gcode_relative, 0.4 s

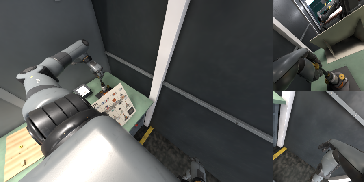R 287 -199 833, 0 1 -100, 100 0 0, 96, tips 17 -13 122, 29 106 123, 6 107 125, -18 107 121. L 331 627 1036, 1 -6 -100, -27 96 -6, 1, tips 17 -37 122, 25 -60 125, 6 -50 123, -14 -43 56. Base. Head 40 52. Camera 108 49 1544, 48 40 -78, 64 -77 0

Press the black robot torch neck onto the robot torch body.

T2 G91 G1 X0.1 Y0.4 Z-5.5 A0.0 B0.0 C0.0 S0.0
